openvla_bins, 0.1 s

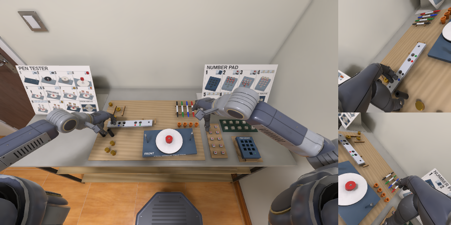R 138 25 567, 0 62 78, -34 -74 58, 96, tips 15 -12 123, 21 106 124, 4 106 125, -13 107 122, -28 104 102. L -309 77 663, 0 62 78, -34 74 -58, 47, tips 16 -16 125, 24 -78 126, 6 -77 126, -10 -40 66, -21 -39 60. Base. Head 0 52. Camera 673, 0 -62 -79

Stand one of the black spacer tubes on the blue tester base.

128 128 128 128 128 128 255 128 128 128 128 128 128 128 128 128 128 128 128 128 128 128 124 129 130 128 128 127 124 128 128 128 128 128 128 128 128 128 128 128 128 128 128 128 128 128 128 128 128
